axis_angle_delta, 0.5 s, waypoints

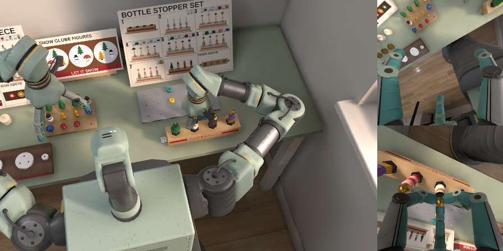R 390 -256 114, 0 0 -100, 12 99 0, 13, tips 0 -15 131, 13 7 132, -12 7 132. L 351 153 375, 0 0 -100, 0 -100 0, 142, tips 0 82 147, 71 -41 147, -71 -41 147. Base. Camera -248 -54 1315, 45 -13 -88, -22 -98 3

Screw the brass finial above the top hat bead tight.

right position: 0.0 0.0 0.0; rotation: 0.00 0.01 -1.00 55.8; gripper: 1.0; index: -0.1 0.0 -0.1; middle: 0.1 0.0 -0.1
left position: 0.0 0.0 0.0
base: 0.0 0.0 0.0
